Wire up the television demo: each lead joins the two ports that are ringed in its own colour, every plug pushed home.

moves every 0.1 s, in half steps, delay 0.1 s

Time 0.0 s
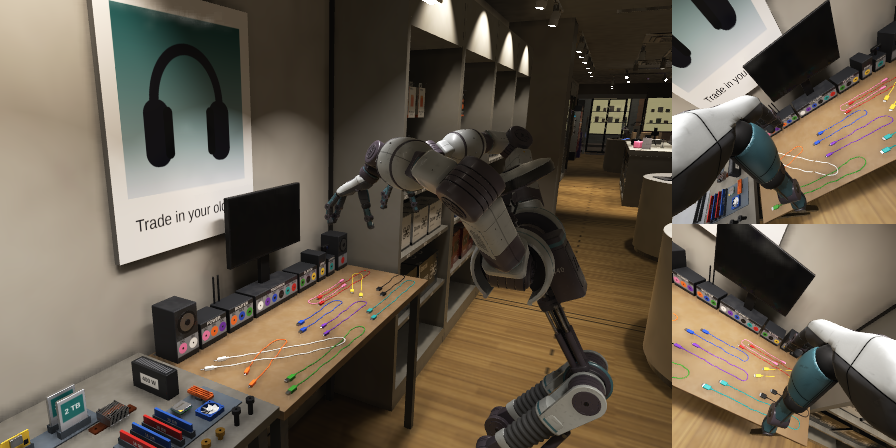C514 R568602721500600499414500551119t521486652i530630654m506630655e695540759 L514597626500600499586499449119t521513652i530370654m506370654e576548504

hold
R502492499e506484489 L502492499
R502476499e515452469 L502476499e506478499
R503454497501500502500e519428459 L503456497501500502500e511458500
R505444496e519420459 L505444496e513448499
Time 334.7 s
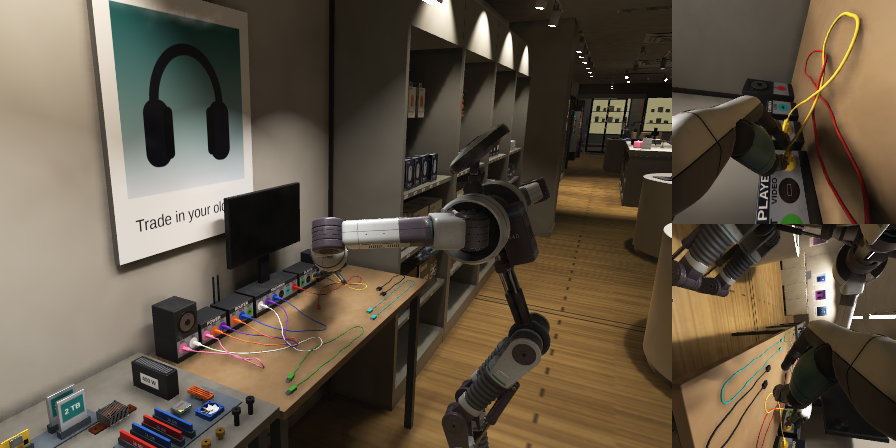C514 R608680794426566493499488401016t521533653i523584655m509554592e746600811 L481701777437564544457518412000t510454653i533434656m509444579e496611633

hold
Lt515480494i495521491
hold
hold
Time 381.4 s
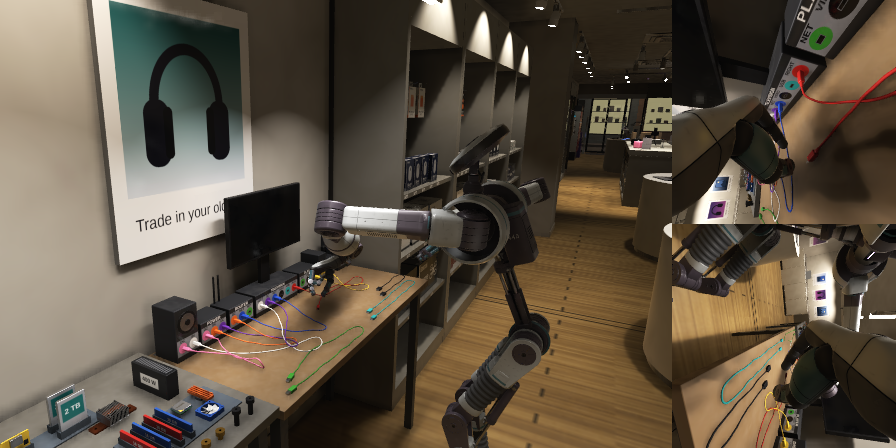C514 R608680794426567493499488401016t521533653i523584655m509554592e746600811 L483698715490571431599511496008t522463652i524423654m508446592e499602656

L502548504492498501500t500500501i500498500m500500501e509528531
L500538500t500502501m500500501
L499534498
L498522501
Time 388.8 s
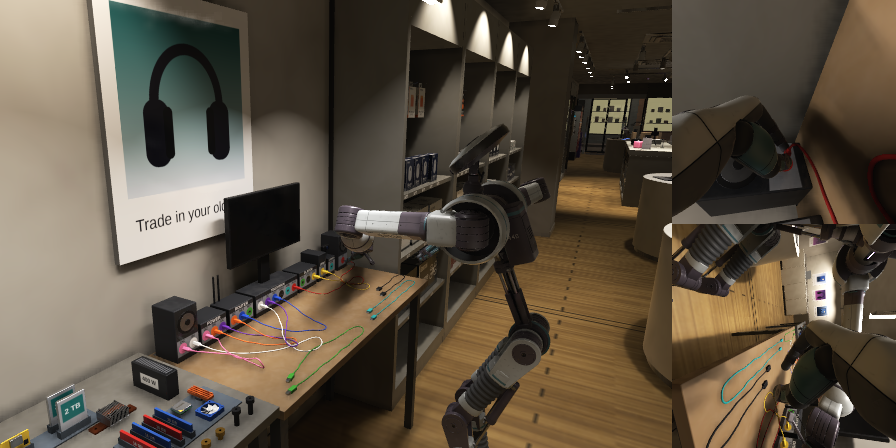C514 R608680794426566493499488401016t521533653i523584655m509554592e746600811 L518701839437565542452510413000t519456653i524429655m509444578e517614696

hold
L496500500
L494500502t503488497i502511497m500500501
L493500505t503486496i502513496
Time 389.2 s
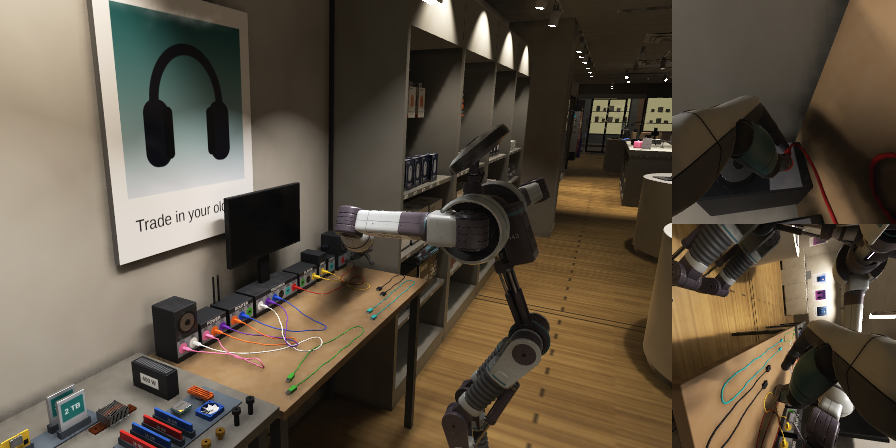C514 R608680794426566493499488401016t521533653i523584655m509554592e746600811 L518701840437565542452510413000t519456653i524429655m509444578e517614696

L493502505t503484495i502515495
L492502506t503482494i503517494
L490502507500502500500t503480493i503519493
L487502506t503479493
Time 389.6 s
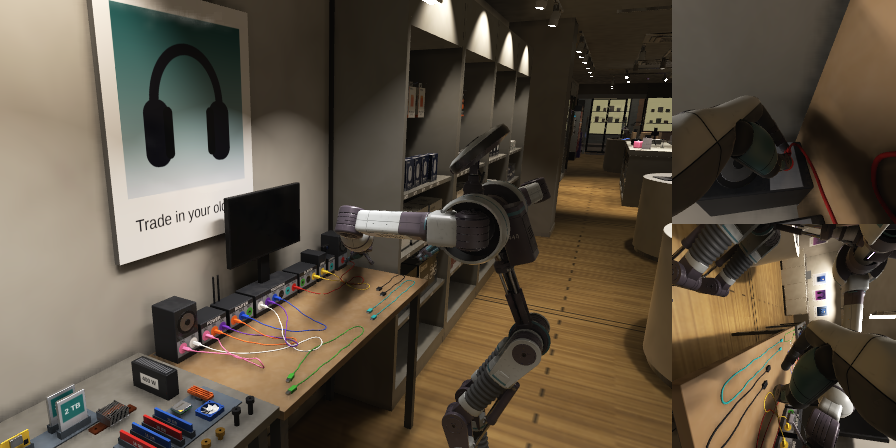C514 R608680794426566493499488401016t521533653i523584655m509554592e746600811 L517701840437565543452510413000t520455653i525430655m509444579e517614697

Lt503480493i503520492
L503502501
hold
hold
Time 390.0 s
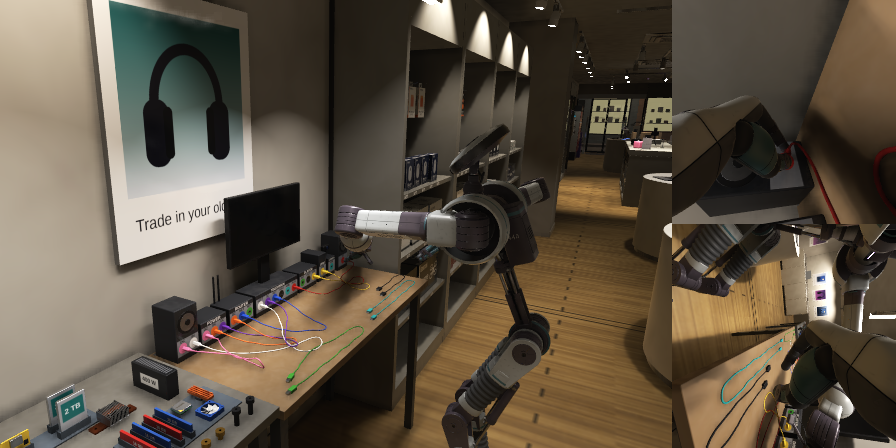C514 R607680794426566493499488401016t521533653i523584655m509554592e746600811 L517701841437565543451510413000t519455653i524430655m509444579e517614697

L502500499
hold
hold
Lt504482494i503517493
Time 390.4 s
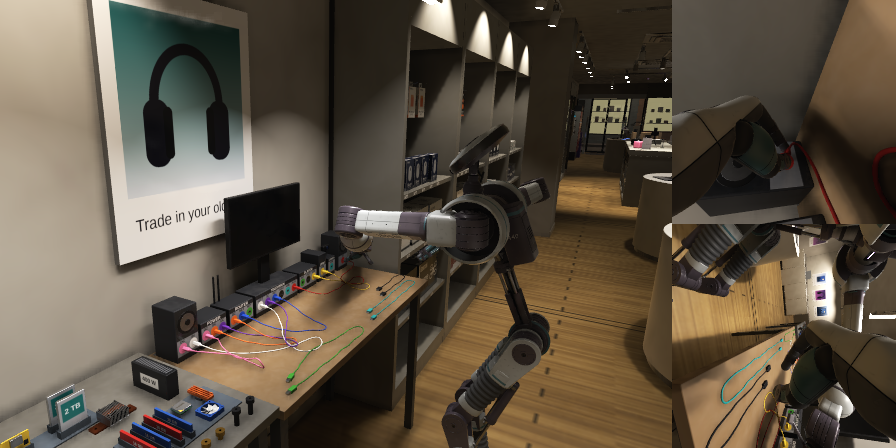C514 R607680794426567493499488401016t521533653i523584655m509554592e746600811 L517701840437565543451510413000t518455653i524430655m509444579e517614697

L503500503t504480493i503519492
L504500505
hold
L503500503500500500500
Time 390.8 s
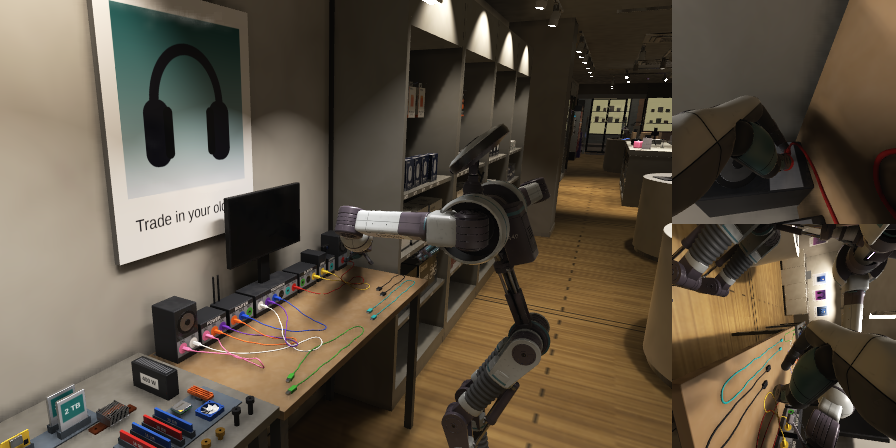C514 R607680794426567493499488401016t521533653i523584655m509554592e746600811 L517701841437565543451510413000t518455653i524430655m509444579e517614697

hold
hold
Lt505476491i504523491
L499500503t505471488i505528488
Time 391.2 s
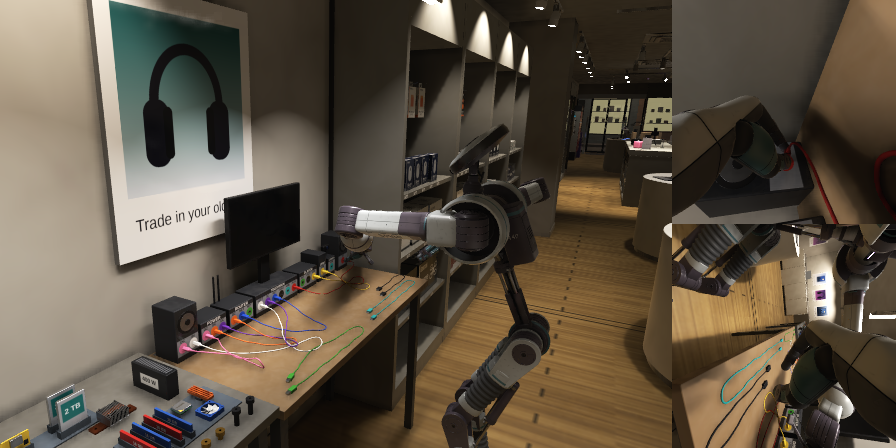C514 R607680794426567493499488401016t521533653i523584655m509554592e746600811 L517701841437565543452510413000t518455653i524430655m509444579e518614697

L495500504t506470488i506529487
L492500506500502500500
L488502507500504500500
L484504509500504500500
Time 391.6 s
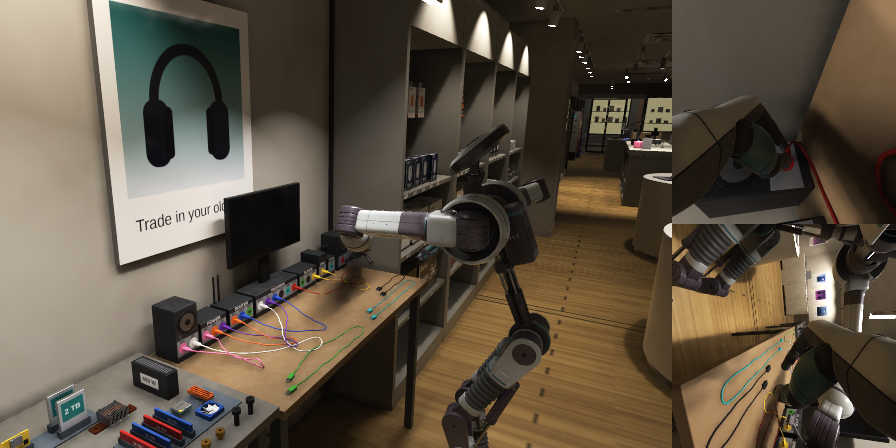C514 R608680794426566493499488401016t521533653i523584655m509554592e746600811 L517701841438565543450510414000t519454652i524429655m509444579e518614697

L482504508500504500500
L481504511
L477504512500504500500
L473506514t505471488i506530486
